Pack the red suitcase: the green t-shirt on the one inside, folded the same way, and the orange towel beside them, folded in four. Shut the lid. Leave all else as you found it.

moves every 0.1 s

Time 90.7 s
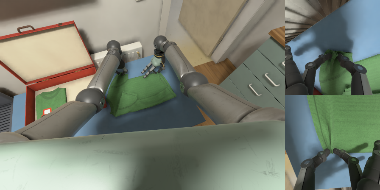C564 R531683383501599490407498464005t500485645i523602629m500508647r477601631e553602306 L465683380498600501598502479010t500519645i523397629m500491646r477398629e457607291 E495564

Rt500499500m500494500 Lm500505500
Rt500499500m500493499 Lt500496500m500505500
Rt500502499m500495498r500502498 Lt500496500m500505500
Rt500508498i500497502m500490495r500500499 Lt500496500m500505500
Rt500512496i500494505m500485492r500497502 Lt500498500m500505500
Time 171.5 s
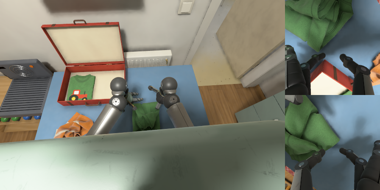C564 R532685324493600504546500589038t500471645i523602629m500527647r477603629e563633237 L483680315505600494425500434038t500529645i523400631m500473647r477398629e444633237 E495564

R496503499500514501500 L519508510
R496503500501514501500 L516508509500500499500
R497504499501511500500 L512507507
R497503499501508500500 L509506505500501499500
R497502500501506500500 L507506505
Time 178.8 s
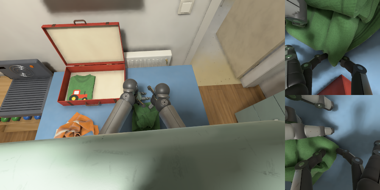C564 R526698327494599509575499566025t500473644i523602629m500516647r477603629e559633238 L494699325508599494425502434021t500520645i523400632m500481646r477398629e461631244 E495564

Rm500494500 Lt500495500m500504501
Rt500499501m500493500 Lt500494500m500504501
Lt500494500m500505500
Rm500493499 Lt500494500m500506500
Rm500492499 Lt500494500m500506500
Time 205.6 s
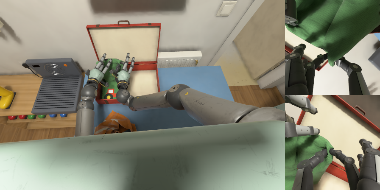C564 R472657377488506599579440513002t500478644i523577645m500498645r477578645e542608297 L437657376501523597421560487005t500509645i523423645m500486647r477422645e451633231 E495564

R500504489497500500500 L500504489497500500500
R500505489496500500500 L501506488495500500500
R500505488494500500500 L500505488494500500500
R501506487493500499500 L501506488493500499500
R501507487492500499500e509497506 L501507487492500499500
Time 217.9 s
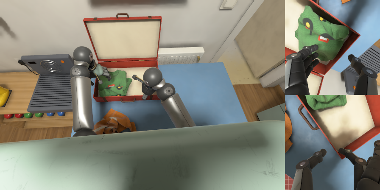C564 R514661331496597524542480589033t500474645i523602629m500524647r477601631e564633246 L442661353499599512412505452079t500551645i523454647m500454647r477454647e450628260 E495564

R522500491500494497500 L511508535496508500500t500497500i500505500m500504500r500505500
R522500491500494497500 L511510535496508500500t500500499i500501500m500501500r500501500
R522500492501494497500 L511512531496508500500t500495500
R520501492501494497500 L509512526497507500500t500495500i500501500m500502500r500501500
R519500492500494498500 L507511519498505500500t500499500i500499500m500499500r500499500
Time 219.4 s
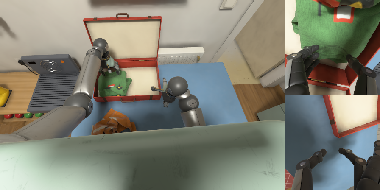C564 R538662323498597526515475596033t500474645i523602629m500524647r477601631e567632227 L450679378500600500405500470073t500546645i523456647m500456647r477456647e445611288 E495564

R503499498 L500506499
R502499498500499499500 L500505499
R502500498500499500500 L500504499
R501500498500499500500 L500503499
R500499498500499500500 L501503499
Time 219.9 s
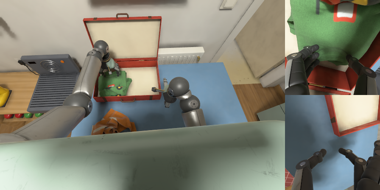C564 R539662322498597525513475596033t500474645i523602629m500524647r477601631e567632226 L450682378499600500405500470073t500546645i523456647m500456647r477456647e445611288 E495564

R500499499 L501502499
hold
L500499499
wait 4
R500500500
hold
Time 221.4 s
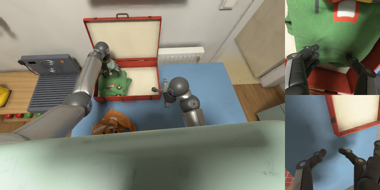C564 R539662322498597525512475596033t500474645i523602629m500524647r477601631e567632226 L450684378500600500405500470073t500546645i523456647m500456647r477456647e445610289 E495564

hold
L500500499
hold
L500500499500500500500
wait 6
L500501499
hold
L500501499
hold
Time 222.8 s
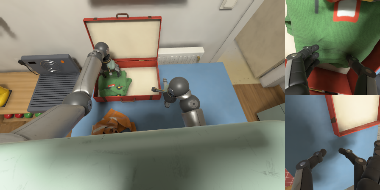C564 R539662322498597525512475596033t500474645i523602629m500524647r477601631e566632226 L450685378500600500405500470073t500546645i523456646m500456647r477456647e445610289 E495564

hold
hold
Lm500501500
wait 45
L501501498500502501500i500499501
L503502499500503501500
L505502499500504500500
L506502499499505500500
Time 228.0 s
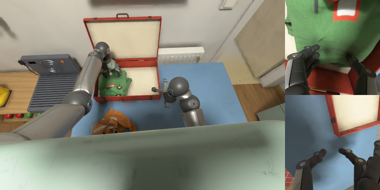C564 R539662322498597525512475596033t500474645i523602629m500524647r477601631e567632226 L451685378501600500404501474071t500546645i523458647m500457647r477456647e445609290 E495564

L507502499499506501500
L508502499500506501500m500499500
L509502499500506501500i500495500
L510502499500507501500i500494500
L510502499500507501500i500493500m500498500
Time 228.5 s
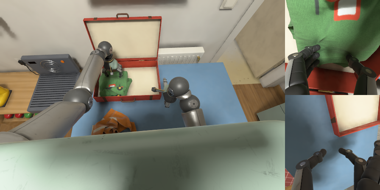C564 R539662322498597525512475596033t500474645i523602629m500524647r477601631e567632226 L455685379500600500401500484071t500546645i523459647m500457647r477456647e446607292 E495564

L509502499500507500500i500493500
L509502499500507500500i500492501
L509502499500506501500m500498500
L509501499500506501500
L508502499501505500500i500493500m500498500
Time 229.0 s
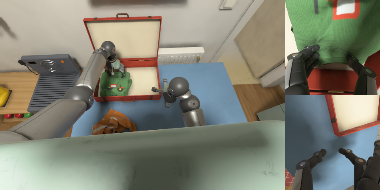C564 R539662322498597525512475596033t500474645i523602629m500524647r477601631e567632226 L459685380500600499400500496072t500546645i523457647m500456646r477456647e447606294 E495564

L507502499501504500500i500493500m500498500
L506502498500504501500
L505502498i500493500
hold
hold
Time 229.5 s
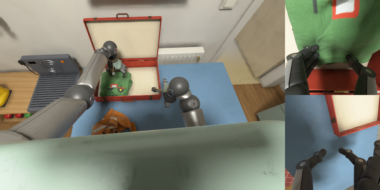C564 R539662322498597525512475596033t500474645i523602629m500524647r477601631e567632226 L461685380500600500400500501073t500546645i523455646m500456646r477456647e448605294 E495564

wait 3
L500501498
L498501498500499501500
L495502498500498501500
L494501497501498500500
L493501497501498500500i500498501m500501501
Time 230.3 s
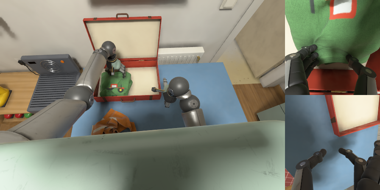C564 R539662322498597525512475596033t500474645i523602629m500524647r477601631e566632226 L459685380501600500400501499075t500546645i523450646m500453646r477456647e447606293 E495564

L493502497500497501500t500497500i500502500m500502500r500502500
L492501498t500492500i500507500m500505500r500504500
L492501498500498501500t500487499i500511500m500509500r500507500
L492501498500498501500t500486498i500512500m500509500r500508499
L493501498500498501500t500491499m500508500
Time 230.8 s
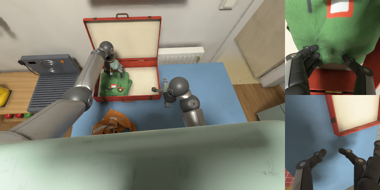C564 R539662322498597525512475596033t500474645i523602629m500524647r477601631e566632226 L456685379501600500400501495057t500534644i523456646m500459647r477462646e446606293 E495564

Li500509500m500507500r500506500
Li500508500m500506500
hold
Lt500500501i500506500r500502500
Lm500503500
Lt500501500i500505500
Lt500501500r500501500
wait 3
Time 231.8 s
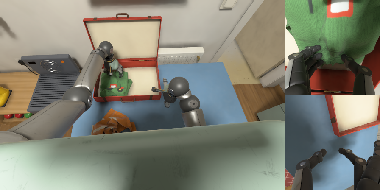C564 R539662322498597525512475596033t500474645i523602629m500524647r477601631e566632226 L455685379501600500400501494050t500532645i523461646m500465647r477468646e445606293 E495564

L498494497t500501500
L497487497
L497482498
L498479497501499500500t500505500i500499500m500498500r500496500
L496478495504497500500t500509500i500496500m500494500r500493500
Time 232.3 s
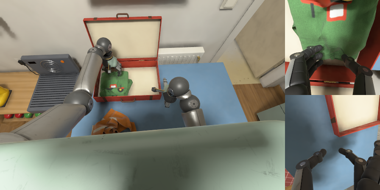C564 R539662322498597525512475596033t500474645i523602629m500524647r477601631e566632226 L454677378500600501400500493052t500535645i523464646m500465647r477466646e446609290 E495564

L492478492506494500500t500511500i500492500m500491500r500489500
L488479488508492500500t500510500i500492500m500492500r500491500
L485480486509491500500
L483483485508491500500
L484486485508491499500i500499500
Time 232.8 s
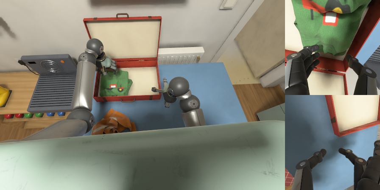C564 R539662322498597525512475596033t500474645i523602629m500524647r477601631e566632226 L448668373499599515402502480070t500545645i523456646m500457647r477457646e446620276 E495564

L485488485508490499500
L487490486507490499500
L488491486506491498500
L489493486506492498500
L490495487505492498500
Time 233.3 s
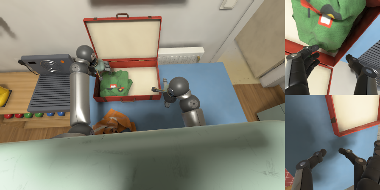C564 R539662322498597525512475596033t500474645i523602629m500524647r477601631e566632226 L440662365499596529408510463071t500546645i523456646m500457647r477456646e446627263 E495564

L491496488505493498500
L493497489504494499500
L494498490503495499500
L497499495502497500500
L499500498501499500500
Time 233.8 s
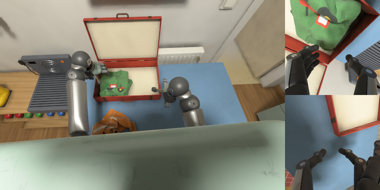C564 R539662323498597525512475596033t500474645i523602629m500524647r477601631e566632226 L437662361498594534412514455071t500546645i523456646m500457647r477456646e446630256 E495564

hold
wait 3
Lt500502501i500497501m500498500r500496501
Lt500509503i500487500m500491502r500486500
Lt500518503i500465497m500480502r500465497
Lt500524501i500452487m500478501r500452487
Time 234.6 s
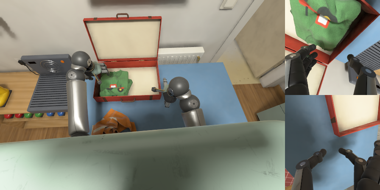C564 R539662322498597525512475596033t500474645i523602629m500524647r477601631e566632226 L437662361498594534412514455089t500554647i523442647m500447649r477441647e446630255 E495564

Lt500521498i500461486m500479498r500462486
Lt500512498i500476487r500477487
Lt500507498i500488491r500487491
Lt500505498i500493495
Lt500503499
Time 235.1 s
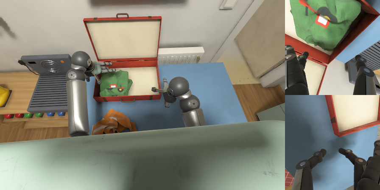C564 R539662322498597525512475596033t500474645i523602629m500524647r477601631e566632226 L437662361498594534412514455126t500573646i523400631m500427647r477400631e446630255 E495564

R498499501t500497500m500503500 L501499500t500498500m500503500
R494499505501501501500 L501499500500499500500t500493500m500507500
R491500508501503501500 L501499501501499499500t500490500m500509500
R489499510501504501500m500501500 L501500502501499499500t500490499m500510499
R488499511502504502500 L502500502501498499500t500491499m500510499
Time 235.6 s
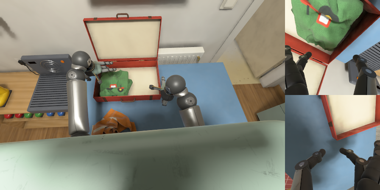C564 R536662326498596526516474595038t500472645i523602629m500527647r477601631e568633231 L437662362498594535412515454111t500565645i523398629m500437647r477398629e446630256 E495564

R487499512502503502500 L502499501t500492500m500511500
R486499513502504502500 L502500501501499499500t500494500m500511500
R485499514502504503500 L502500502501498499500t500494500m500511500
R484500514502505503500 L502501502501498499500t500493500m500511500
R483499515502505503500 L502501502501498499500t500492499m500511500
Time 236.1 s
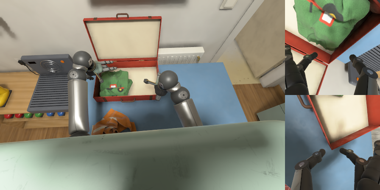C564 R528662334496595530524472593038t500471645i523602629m500527647r477601631e568633240 L439662364499593536414518452085t500556645i523398629m500453646r477398629e445629256 E495564

R483499516502505502500 L502501502501498499500t500492499m500512500
R481499516502505503500 L502501503501498499500t500491500m500512500
R480499516502506503500 L502501503501498499500t500491500m500512500
R479499517502506503500 L502501503501498498500t500491500m500505500
R480499517502506503500 L502502502501498498500t500491500m500505500
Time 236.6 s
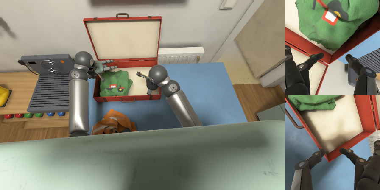C564 R517662343495594533535470589038t500471645i523602629m500527647r477601631e568632252 L440663365500593537417520449057t500544645i523398629m500469647r477398629e445629256 E495564

R479500517503506504500 L502502502501498499500t500491500m500504500
R478500517503506504500 L502502502501498499500t500490500
R478499517502506503500 L501502503501498499500m500501500
R478499517502506503500 L501503503t500496499i500501501m500507498r500501501
R478499518503506504500 L501504502501499499500t500499500i500499500m500501500r500500499
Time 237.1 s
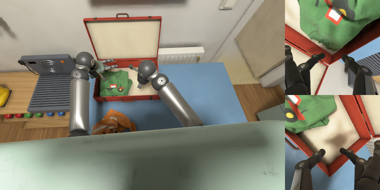C564 R505662353494592538547469583038t500471645i523602629m500527647r477601631e566630264 L440665367500592539419523446042t500533645i523398629m500473646r477398629e444629257 E495564

R478499517503507504500 L502504502t500497500
R478499516503507504500 L503504502501499499500i500501500m500502500r500500499
R478501515502507504500 L502504502t500491498i500503503m500511497r500502502
R477503515502507504500 L501505501500499500500t500498500i500499499m500498500r500499500
R477505514503507504500 L501505502500498499500t500499500i500496497r500500501
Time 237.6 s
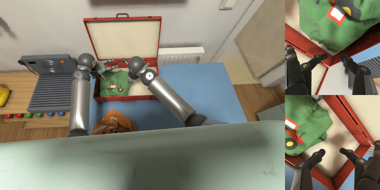C564 R493663362493590542560470574038t500471645i523602629m500527647r477601631e560626275 L441668369501592539420524445030t500528644i523400632m500480645r477399630e444629257 E495564

R478506514503506503500 L501506502t500501501i500497497r500499499
R480507513503506503500 L502506502501499499500m500497501
R481508512502506504500 L502505502
R484509511502506504500e488492512 L501505501r500496497
R485508511502506503500 L501505501501499500500r500496496
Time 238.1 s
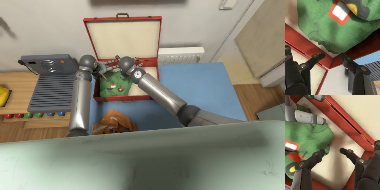C564 R482668370492588547570471565038t500471645i523602629m500527647r477601631e554622282 L442672370501592540422526444038t500529645i523398629m500473647r477401632e443629257 E495564

R488509510502505503500 L501505501
R489509509502503502500 L501505501500499499500r500499499
R490510508501502501500 L501504500500499499500
R493510508501502501500 L501503500
R494511506501502502500 L501504501
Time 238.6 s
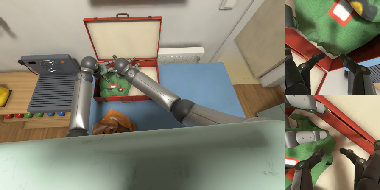C564 R476674375493587549575472560038t500471645i523602629m500527647r477601631e547618286 L442675371502591541423527442038t500529645i523397629m500473647r477397629e443629257 E495564

R495510506501502501500 L501503501501499500500
R496507504501501501500 L501502500
R499503501
hold
hold
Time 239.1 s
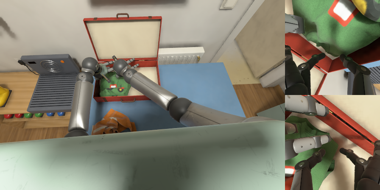C564 R474677377493586550576472558038t500471645i523602629m500527647r477601631e544617287 L442676372501591541423528442038t500529645i523397629m500473647r477397629e442629257 E495564

hold
hold
R500501500499502502500 L501502501497501501500
R500504501497504505500 L501504502495501503500
R499505501496505507500 L500505503494501505500
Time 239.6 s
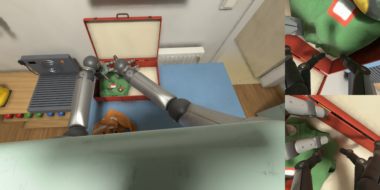C564 R474678378491587549579476557038t500471645i523602629m500527647r477601631e543617286 L442677372500593538422524442038t500529645i523397629m500473647r477397629e441628260 E495564

R499506501496505508500 L500507503493501506500
R499506501495505509500 L500506503492502506500
R499506502495506509500 L500507503492502506500
R499507501497505507500 L501507502494501504500
R500507501e499497504 L500507501497500502500
